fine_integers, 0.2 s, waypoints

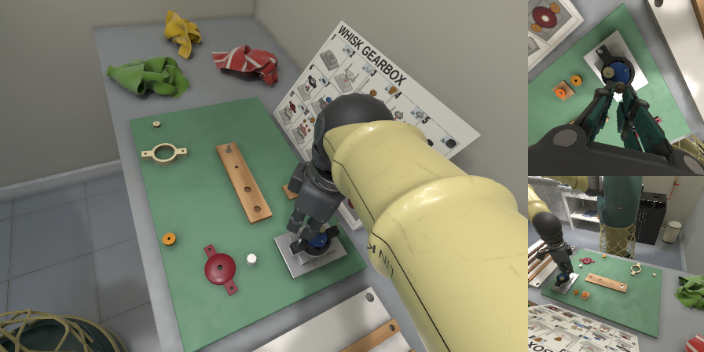R 746 -297 929, 0 0 -100, -95 -30 0, 15. Base. Camera 498 -362 1361, 49 35 -80, 70 -71 12
74648,-29690,92922,-25342,18527,-24,1548,0,0,0

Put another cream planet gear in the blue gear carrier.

74682,-29628,92742,-25337,18509,-52,967,3,2,-4
